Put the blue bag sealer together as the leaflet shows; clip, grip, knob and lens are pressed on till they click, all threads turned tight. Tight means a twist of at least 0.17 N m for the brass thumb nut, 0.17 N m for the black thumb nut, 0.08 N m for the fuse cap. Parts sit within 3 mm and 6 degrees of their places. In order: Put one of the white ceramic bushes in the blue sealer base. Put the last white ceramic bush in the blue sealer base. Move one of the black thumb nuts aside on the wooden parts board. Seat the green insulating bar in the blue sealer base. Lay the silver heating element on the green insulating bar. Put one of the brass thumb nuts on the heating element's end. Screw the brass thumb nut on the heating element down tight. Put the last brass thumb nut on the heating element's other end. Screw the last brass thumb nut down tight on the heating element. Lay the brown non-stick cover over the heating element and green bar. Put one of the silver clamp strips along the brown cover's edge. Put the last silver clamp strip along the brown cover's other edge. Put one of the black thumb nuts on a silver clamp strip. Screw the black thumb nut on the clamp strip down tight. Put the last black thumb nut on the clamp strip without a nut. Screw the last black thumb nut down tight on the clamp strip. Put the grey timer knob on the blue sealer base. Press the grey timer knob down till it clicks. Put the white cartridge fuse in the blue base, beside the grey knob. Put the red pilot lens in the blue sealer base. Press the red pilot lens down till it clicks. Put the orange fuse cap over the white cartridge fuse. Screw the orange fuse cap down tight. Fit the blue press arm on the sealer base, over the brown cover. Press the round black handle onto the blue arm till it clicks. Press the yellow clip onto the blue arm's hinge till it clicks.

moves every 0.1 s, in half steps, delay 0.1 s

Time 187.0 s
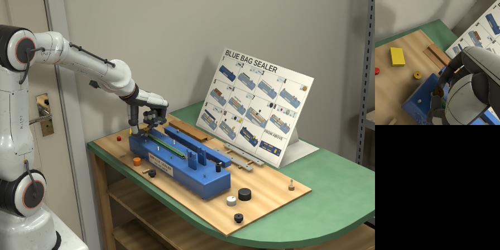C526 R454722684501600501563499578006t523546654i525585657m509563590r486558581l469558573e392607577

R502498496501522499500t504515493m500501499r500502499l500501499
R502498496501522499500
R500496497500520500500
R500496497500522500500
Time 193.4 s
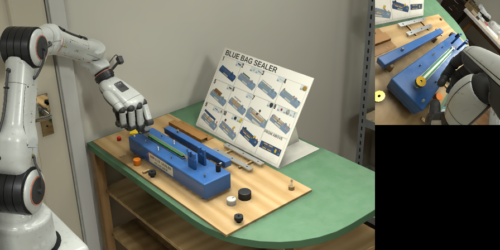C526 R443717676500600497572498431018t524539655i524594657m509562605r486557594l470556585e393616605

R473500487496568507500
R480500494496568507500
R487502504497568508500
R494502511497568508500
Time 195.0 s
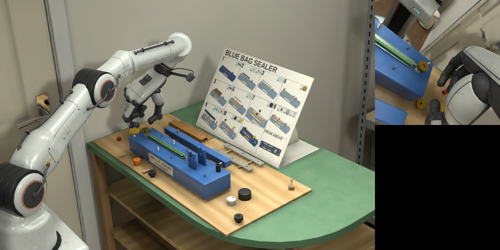C526 R452726703489599511414496448018t524539655i524594657m509562605r486557594l470556585e428659631

R504518502
R501506499504500499500
hold
hold
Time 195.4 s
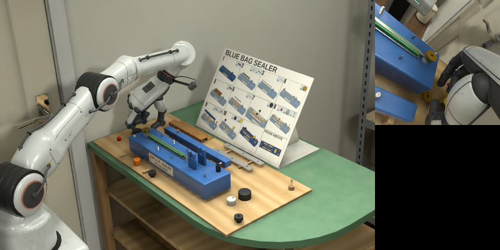C526 R452730704489599513414497449018t524539655i524594657m509562605r486557594l470556585e428659631

hold
R502514496
R500528497
R500532497
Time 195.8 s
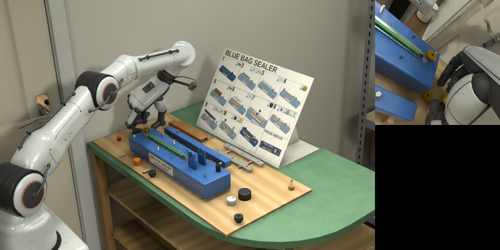C526 R452731704489598514414498449018t524539655i524594657m509562605r486557594l470556585e428659631

R500524497
R499518496
R499512496
R500508497
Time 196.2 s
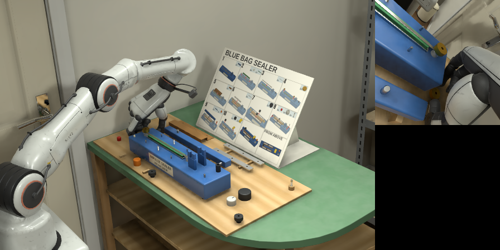C526 R452738704489598514414498449018t524539655i524594657m509562605r486557594l470556585e429660631

R501504499
R499502499
hold
hold
Rt500505500i500495500
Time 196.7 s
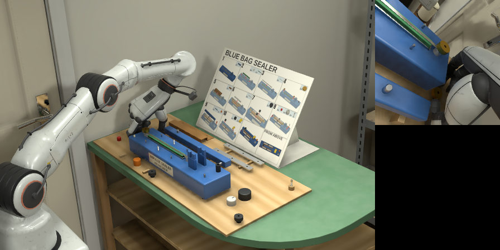C526 R452739704489598514414498449018t524539655i524594656m509562605r486557594l470556585e429660631

hold
hold
Rt501502500i501495500
hold
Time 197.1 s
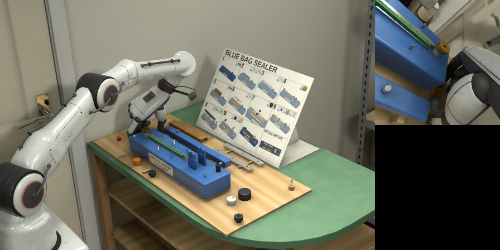C526 R452739704489598514414498450011t524544655i525590656m509561605r486557594l470556585e429660631

Rt500502500i500495500
Rt500503500i500495500
Rt500498500
Rt500500499i500498499r500500499l500500499
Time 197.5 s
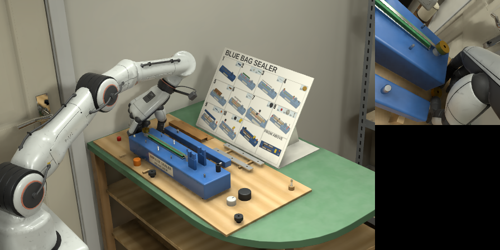C526 R452739704489598514414498450008t524545655i525588657m509561605r486557594l470556585e429660631

Rt501503498i501497498m500500496r500500496l500500497
Rt501505498i501496498l501500496
Rm500500495r500500496l501501496
Rt500504499i500495499m500500495r500500496l501501496
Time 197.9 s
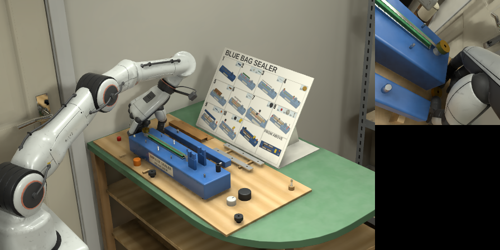C526 R452739704489598514414498450007t525545654i525587656m509561602r486557591l470556581e429660632

Rr500501496
Rm500500496r500501496l501501497
Rt501505499m500500496r500501496l500501497
Ri501495499m500500496r500501496l500501497
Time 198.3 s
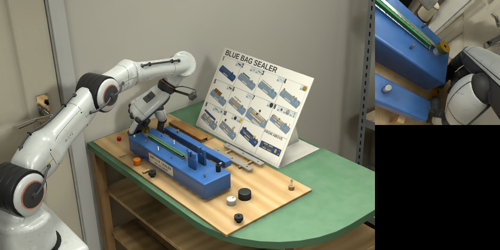C526 R452739704489598514414498450007t524546654i525586656m509562595r486558585l470558576e429660631

R500496497m500500496r500501496l500501497
R500488497m500501496r500501497l500501497
R500474497
R500456497t500503499i500497499m500502498r499502498
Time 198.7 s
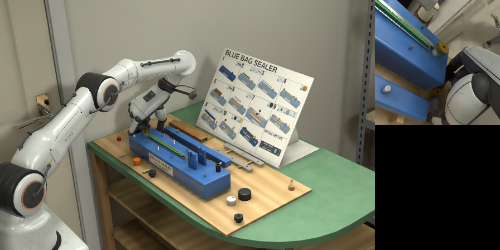C526 R452738704489598514414498449007t524546655i525586657m509562591r486558581l469559573e428660631

R499442496t500502499i500498499m500501501r499502500l501500501
R500434494m500500504r500501502l501499503
R506432483r500500503
R516438465t501503499i501497499
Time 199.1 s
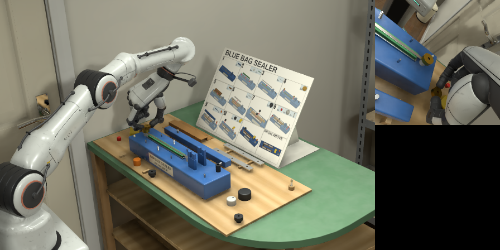C526 R453725704490598514414498449008t524545655i525586657m509563592r486560582l469558574e428657630

R528450443499498501500t501504498i501496498m500500499r499500500
R539468422499494501500m500500498r500501498l500501499
R546484409499494501500t501505498i501495498m500501497r500501497l500501498
R551494402499494501500r500501497l500501498
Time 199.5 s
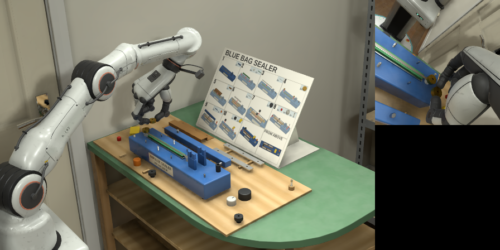C526 R461716688489598515415498447008t524546654i525586656m509563591r486560582l469559574e429645621

R551500399497494500500m500501498
R552500398497494500500l500500499
R552500398497494500500
R552502398497494500500
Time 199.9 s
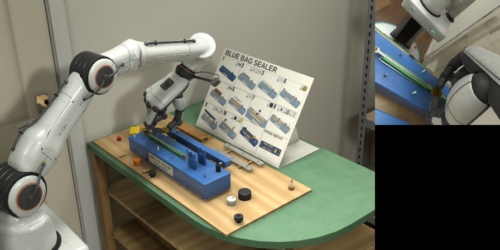C526 R471715670488598515417498444008t524546654i526586656m509564590r486561580l468559573e431638613

R549502401497494500500
R551500402496494498500
R546500409496494498500
R537502426496494501500
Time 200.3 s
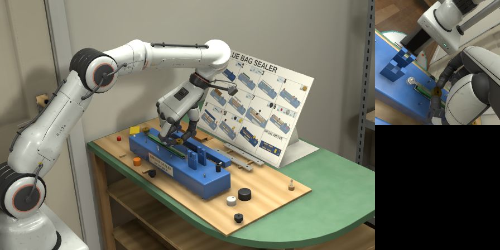C526 R483715649488598514420498440008t525546654i526586656m509564590r486561580l468559573e433633603

R528502446
R516502468
R505506485
R499512493i500496498m500500499r500501499
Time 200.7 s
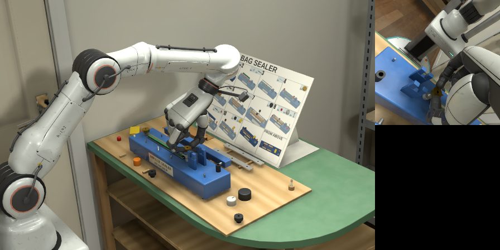C526 R488716640486598513421497439008t525546654i526586656m509564590r486561580l468559573e436632599

R499512496t501503499i500497499m500499501r500501500
R499504499t501502499i500498499m500499503r500499502l501499502
Rm500499505r500498504l502499503
R499498499m500499504l501499504
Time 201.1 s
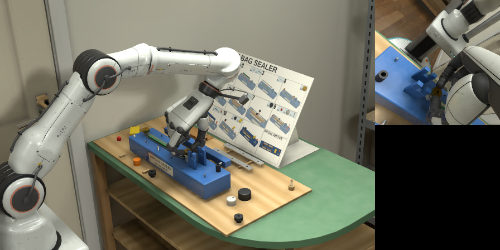C526 R488718639487598512421497439008t525545654i525586657m509563591r486560581l469558574e436633599

Rt500503500m500499503r500499503
R499500499
R499500501501498499500
R500500503
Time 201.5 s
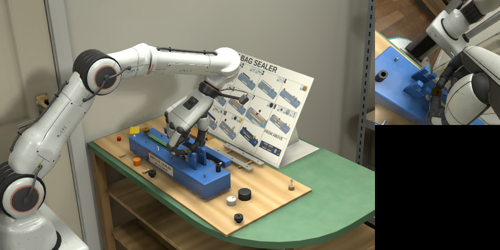C526 R488718639487598512421497439008t525545655i525586656m509562595r486559585l469558577e436633599

hold
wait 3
R497500500
hold
R499498499
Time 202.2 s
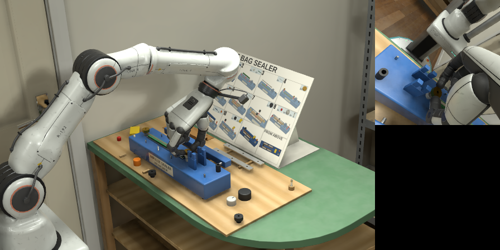C526 R488718640487598512422497438008t525545655i525586656m509562595r486559585l469558577e436633600

hold
hold
R499502499
R499504499
R499504499
